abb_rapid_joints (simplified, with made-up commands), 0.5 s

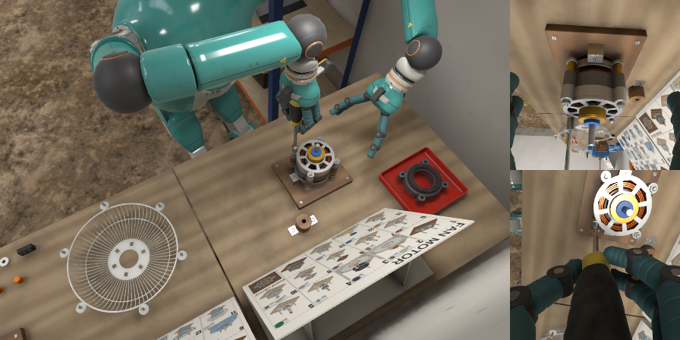R joints 150 52 -96 98 125 -85 71, 453 -35 244, 1 0 -100, 100 2 1, 15, tips 0 -16 145, 12 15 145, -12 16 146. L joints 119 70 -90 92 -45 65 23, 527 108 134, -13 -56 -82, 97 -24 1, 126, tips 0 75 146, 12 -74 147, -12 -74 147. Torso joints 388. Base. Camera 762 -419 930, -36 30 -88, 68 73 -3
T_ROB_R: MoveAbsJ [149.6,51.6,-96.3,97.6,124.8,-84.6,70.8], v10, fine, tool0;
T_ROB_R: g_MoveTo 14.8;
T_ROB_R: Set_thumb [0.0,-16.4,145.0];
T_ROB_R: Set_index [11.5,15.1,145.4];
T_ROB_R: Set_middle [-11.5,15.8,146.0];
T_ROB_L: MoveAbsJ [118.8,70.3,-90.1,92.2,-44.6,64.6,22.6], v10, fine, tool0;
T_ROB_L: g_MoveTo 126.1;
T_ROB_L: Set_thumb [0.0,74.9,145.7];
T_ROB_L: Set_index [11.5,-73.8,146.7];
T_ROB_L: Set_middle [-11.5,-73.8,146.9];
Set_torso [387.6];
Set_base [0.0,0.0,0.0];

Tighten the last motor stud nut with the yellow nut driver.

T_ROB_R: MoveAbsJ [153.5,51.4,-100.7,98.1,127.9,-82.0,114.5], v40, fine, tool0;
T_ROB_R: g_MoveTo 0.5;
T_ROB_R: Set_thumb [0.0,5.5,134.1];
T_ROB_R: Set_index [11.5,-2.9,137.4];
T_ROB_R: Set_middle [-11.5,-2.1,138.0];
T_ROB_L: MoveAbsJ [119.1,70.4,-90.0,92.3,-44.6,64.7,22.8], v10, fine, tool0;
T_ROB_L: Set_thumb [0.0,75.6,145.8];
T_ROB_L: Set_index [11.5,-72.8,146.4];
T_ROB_L: Set_middle [-11.5,-72.9,146.5];
Set_torso [386.0];
Set_base [0.0,-0.1,0.0];
